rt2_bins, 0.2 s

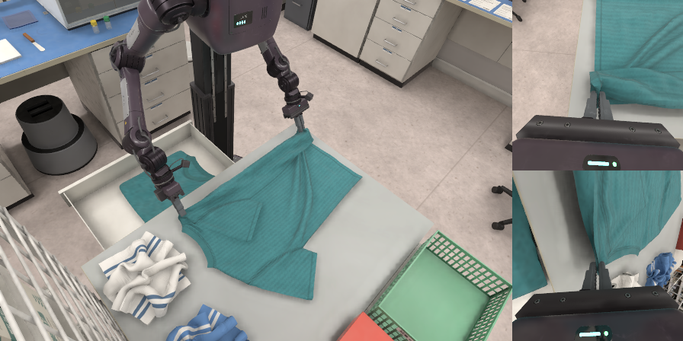R 321 -403 834, 55 7 -83, 83 9 56, 5. L 248 213 834, 53 6 -84, 11 -99 0, 4. Base. Camera 886 -595 1816, -45 41 -79, 60 80 7

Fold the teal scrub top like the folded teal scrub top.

0 114 126 121 127 129 128 240 115 127 120 128 131 128 255 128 128 128
